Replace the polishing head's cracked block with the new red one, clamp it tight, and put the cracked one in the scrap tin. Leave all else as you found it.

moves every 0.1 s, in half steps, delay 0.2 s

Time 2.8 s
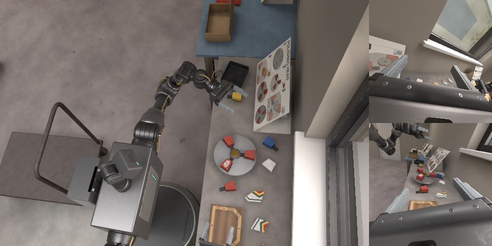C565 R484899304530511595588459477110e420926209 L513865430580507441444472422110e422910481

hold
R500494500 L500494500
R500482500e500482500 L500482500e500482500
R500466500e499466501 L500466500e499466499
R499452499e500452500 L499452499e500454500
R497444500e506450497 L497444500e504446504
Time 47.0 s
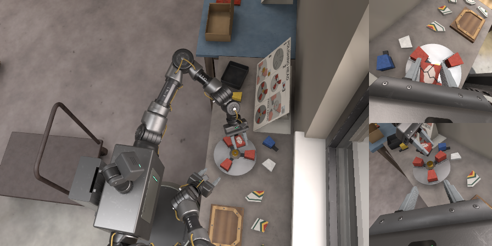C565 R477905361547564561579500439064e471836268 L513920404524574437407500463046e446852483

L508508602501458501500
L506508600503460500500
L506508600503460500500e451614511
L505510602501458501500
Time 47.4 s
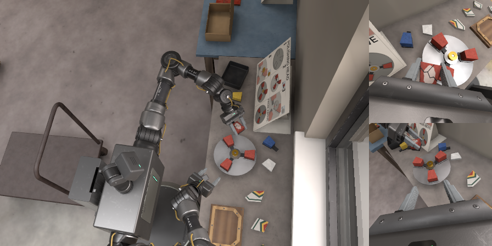C565 R477905361547564561579500439064e471836268 L514922427543574448423500436046e431873491

L505508605501458501500
L507506603503458500500e466550498
L507506603503458500500e466524501
L504508603501458501500e463508504
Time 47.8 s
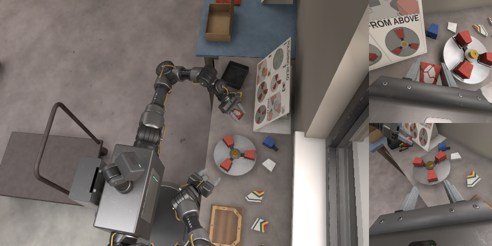C565 R477905361547564561579500439064e471836268 L515924447556574463445499416046e423891491

L504506606501458501500e468510502
L505506605501458501500e473504502
L505506607501458499500e476500502
L504506606503458500500e479500502
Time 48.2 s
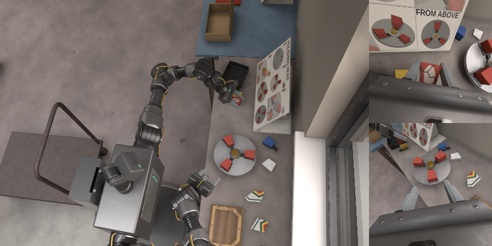C565 R477905361547564561579500439064e471836268 L516925466563574478468499405046e416893491

L502504605503458500500e486504500
L501504606503458500500e492502500
L502504607500458500500
L501506606500458500500
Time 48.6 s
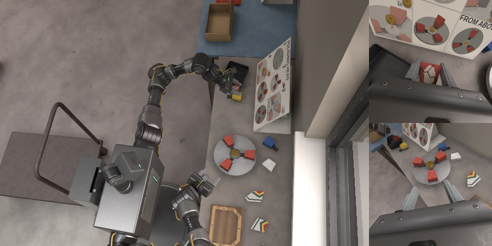C565 R477905361547564561579500439064e471836268 L516927490567574499500499400046e413894491

L501504606503458500500
L501504600503460500500
L501502589503464500500
L499502574501470499500
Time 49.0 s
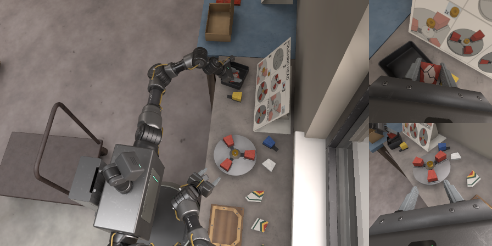C565 R477905361547564561579500439064e471836268 L516929508565575515524499403046e413893491

L500498558501476499500
L501496534501486501500
L500496511501494501500
hold
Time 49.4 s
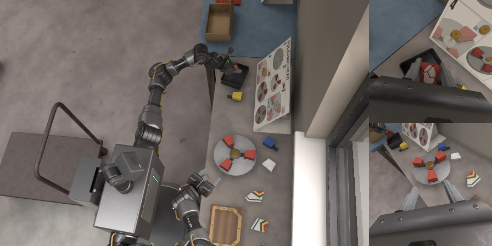C565 R477905361547564561579500439064e471836268 L516930520561575526540499408046e415891492

hold
hold
L500498500
L499500499
L497512492
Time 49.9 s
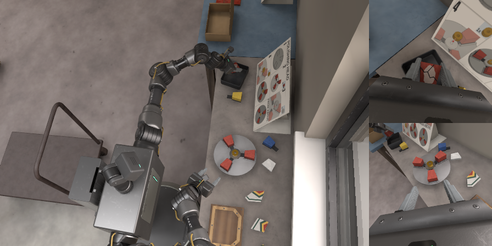C565 R477905361547564561579500439064e471836268 L516929520561575527541500409046e415891492

L495528487
L496546490
L497554494
L499552499
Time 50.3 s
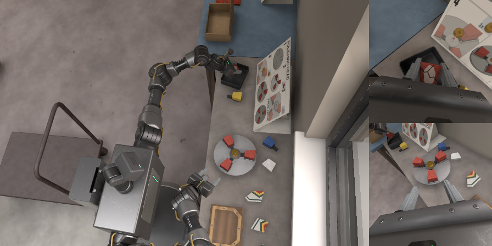C565 R477905361547564561579500439064e471836268 L516935519561575527541500409046e414894491

L499542499
L499528499
L499516499500500500514
hold
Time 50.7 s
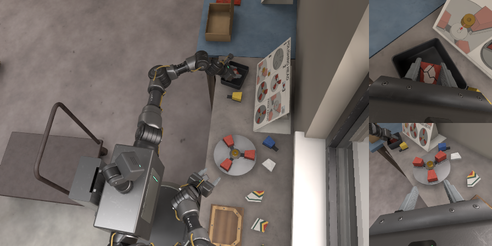C565 R477905361547564561579500439064e471836268 L516944518561575527541500409046e412897490

hold
hold
R500500500500500500540 L500498500
R500500500500500500540 L499484499
R500500500500500500540 L497464497
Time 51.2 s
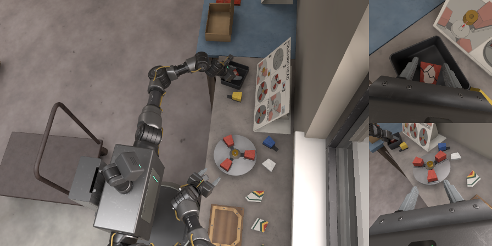C565 R477905361547564561579500439064e471836268 L516945518561575527541500409060e412897490

R499500499500500500537 L494444497
L489428495
L477416489
R500498500 L466412484501500501540e492476506
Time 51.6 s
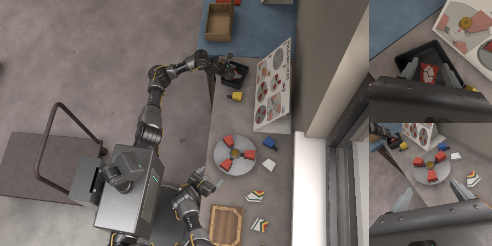C565 R477905361547564561579500439108e471836268 L515937518561575527541500409060e412895491

L459410483501500501540e483464509
L457414481500500500540e483460509
L464432482500500500540e486468506
L476452488499500501530e493474504
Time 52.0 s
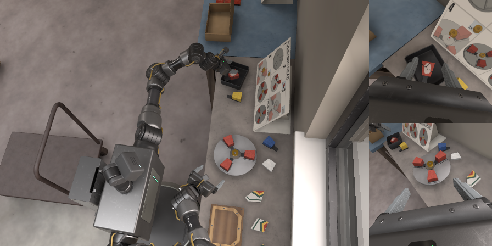C565 R477905361547564561579500439109e471836268 L508919515561574527541500409073e409889492

L489476495e497482503
hold
hold
hold
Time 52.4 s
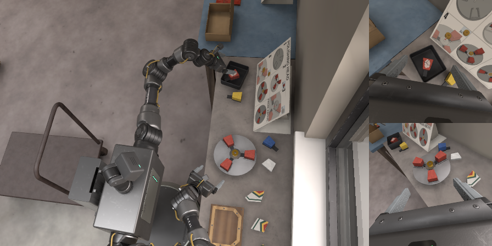C565 R477905361547564561579500439109e471835268 L503911513561575527541500409110e408886493

hold
hold
hold
hold
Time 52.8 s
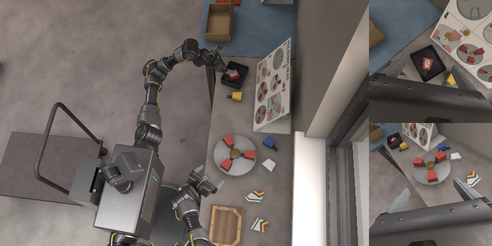C565 R477905361547564561579500439109e471835268 L503911513561575527541500409110e408886493

hold
hold
hold
hold
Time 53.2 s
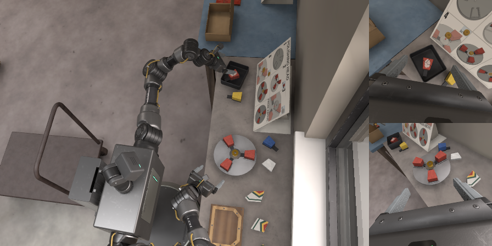C565 R477905361547564561579500439109e471835268 L503911513561575527541500409110e408886493

done
